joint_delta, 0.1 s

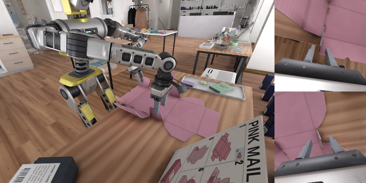R joints 89 7 -109 45 -75 78 -139, 577 -87 873, -4 1 -100, -8 -100 0, 56. L joints 46 61 -86 141 -159 79 -99, 329 184 828, 49 -4 -87, -8 -100 0, 34. Torso joints 404. Base. Camera 726 -516 1231, -45 72 -52, 86 51 -3

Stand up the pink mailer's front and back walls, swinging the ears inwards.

R492496502491506508494500 B500500500
